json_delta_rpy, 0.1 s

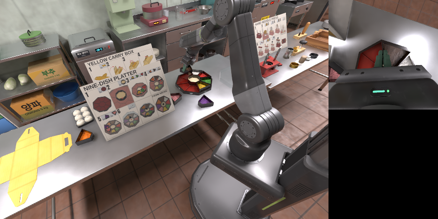R 606 -300 84, 34 0 -94, 0 -100 0, 2. Base. Camera 95 496 670, 47 -51 -72, -78 -63 -7

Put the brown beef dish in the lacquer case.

{"arm": {"position": {"x": 0.3, "y": 0.2, "z": -2.2}, "grip": 0.00}}
